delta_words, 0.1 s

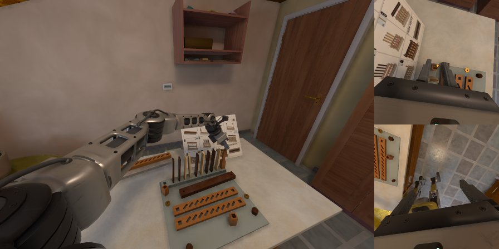R 347 172 -13, 0 100 0, 78 0 -63, 110. L 209 394 574, 55 82 17, 29 0 -96, 27. Base. Head 39 25. Camera 583, 0 42 91, 100 0 0

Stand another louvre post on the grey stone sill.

R right 0 L down 28 tipaway 0 B500500500
